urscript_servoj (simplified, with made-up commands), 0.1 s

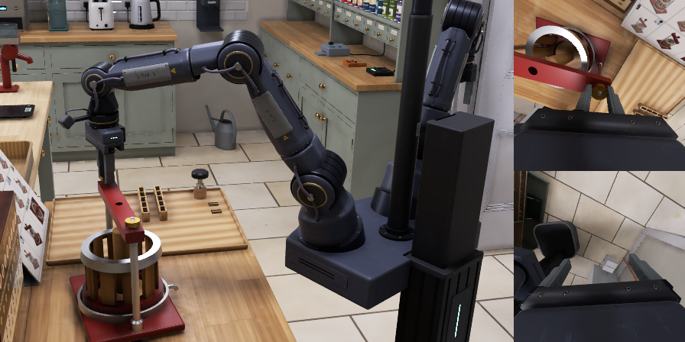R joints 51 -5 -13 90 -10 76 -63, 183 -566 1166, 0 0 -100, 0 -100 0, 110. L joints 26 19 -17 70 -10 78 41, 395 554 1135, 0 0 -100, 99 -14 0, 27. Torso joints 590. Base. Camera -883 1290 1704, 68 -64 -36, -68 -73 3
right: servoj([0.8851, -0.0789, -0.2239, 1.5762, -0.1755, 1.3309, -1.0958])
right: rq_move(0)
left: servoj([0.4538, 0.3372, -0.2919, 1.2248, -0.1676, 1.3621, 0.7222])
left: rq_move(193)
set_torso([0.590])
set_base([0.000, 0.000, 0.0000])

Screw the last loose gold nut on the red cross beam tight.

left: servoj([0.5062, 0.3250, -0.2154, 1.2385, -0.1958, 1.3528, 0.2258])
left: rq_move(255)
set_base([0.000, 0.000, -0.0001])
